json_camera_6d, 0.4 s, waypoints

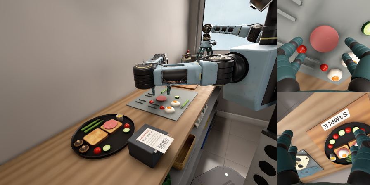R 549 -289 1069, 9 92 39, -93 21 -29, 112, tips 19 -66 131, 19 66 131, -19 66 131, -19 -66 131. L 151 -1 865, 8 92 39, 99 -3 -15, 78, tips 19 47 131, 19 -47 131, -19 -48 131, -19 47 131. Base. Camera 418, -8 -92 -39
{"right": {"position": [0.549, -0.289, 1.069], "rotation": [0.353, 0.338, -0.873, -0.932, 0.214, -0.294], "gripper": 0.112, "thumb": [0.019, -0.066, 0.131], "index": [0.019, 0.066, 0.131], "middle": [-0.019, 0.066, 0.131], "ring": [-0.019, -0.066, 0.131]}, "left": {"position": [0.151, -0.001, 0.865], "rotation": [0.129, -0.396, 0.909, 0.988, -0.027, -0.152], "gripper": 0.078, "thumb": [0.019, 0.047, 0.131], "index": [0.019, -0.047, 0.131], "middle": [-0.019, -0.048, 0.131], "ring": [-0.019, 0.047, 0.131]}, "base": [0.000, 0.000, 0.000]}

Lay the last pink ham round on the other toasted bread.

{"right": {"position": [0.549, -0.290, 1.069], "rotation": [0.353, 0.339, -0.872, -0.932, 0.213, -0.294], "gripper": 0.112, "thumb": [0.019, -0.066, 0.131], "index": [0.019, 0.066, 0.131], "middle": [-0.019, 0.066, 0.131], "ring": [-0.019, -0.066, 0.131]}, "left": {"position": [0.153, -0.001, 0.868], "rotation": [0.130, -0.401, 0.907, 0.988, -0.029, -0.154], "gripper": 0.079, "thumb": [0.019, 0.047, 0.131], "index": [0.019, -0.048, 0.131], "middle": [-0.019, -0.047, 0.131], "ring": [-0.019, 0.047, 0.131]}, "base": [0.000, 0.000, 0.000]}
